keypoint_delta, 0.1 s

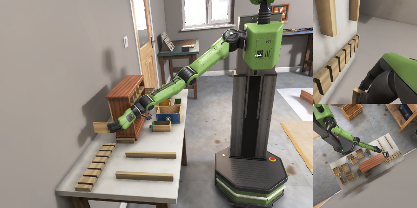R -286 540 905, -89 42 16, -18 0 -98, 1, tips 16 34 125, 21 51 126, 2 49 125, -13 48 121. Base. Camera 663, -5 42 91, 99 11 0

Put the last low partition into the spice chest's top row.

R499499500500500495502500504t500538482i498480490m503490494r501496498 B500500500
